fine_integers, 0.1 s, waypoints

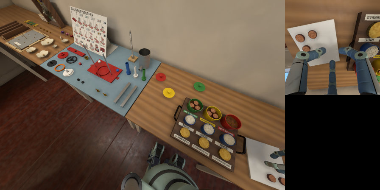R 269 -298 99, 4 8 -100, 50 86 8, 40, tips 0 -28 147, 24 14 146, -24 14 147. Base. Camera 33 243 613, 42 24 -88, 50 -87 0
26892,-29789,9946,8159,30155,1290,3994,0,-2832,14680,2416,1374,14650,-2422,1365,14699,0,0,0

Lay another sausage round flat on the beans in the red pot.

23837,-35167,8764,8205,30343,339,3979,0,-2810,14673,2420,1385,14645,-2473,1423,14620,24,58,1
